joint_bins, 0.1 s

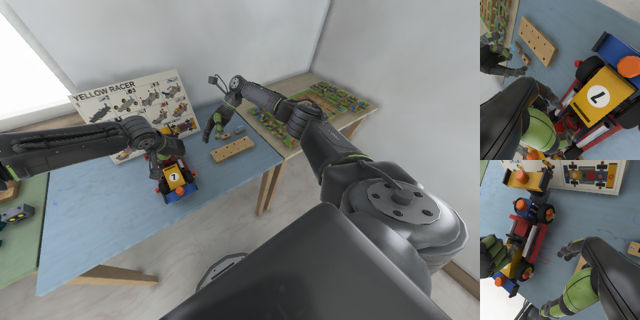R joints 70 36 -66 50 112 -85 23, 546 -192 138, -63 63 -46, 73 27 -63, 83, tips 15 -1 125, 23 96 126, 6 99 126, -10 40 65, -21 39 59. L joints 101 11 -115 87 79 -46 -19, 543 -16 121, 47 35 -81, -3 92 38, 23, tips 15 -21 124, 15 -73 125, 6 -45 63, -10 -43 56, -22 -42 51. Torso joints 366. Base. Camera 88 -42 588, 53 -33 -78, -53 -85 0

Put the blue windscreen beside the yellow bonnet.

131 130 125 129 121 131 126 215 128 128 128 128 127 128 128 127 128 128 128 128 128 128 128 128 142 130 130 139 137 125 64 128 128 128 128 128 128 128 128 129 128 129 131 129 129 131 128 128 128 128
